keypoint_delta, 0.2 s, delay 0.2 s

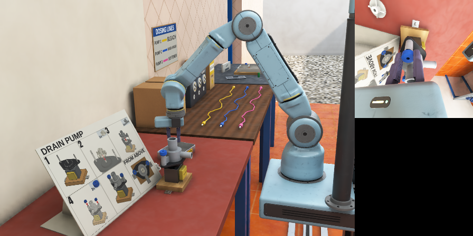R -26 489 1278, 0 100 0, 100 0 2, 23. Base. Camera 643, -2 30 95, 100 5 0

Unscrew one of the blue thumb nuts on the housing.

R501496502521500495474500505 B500500500
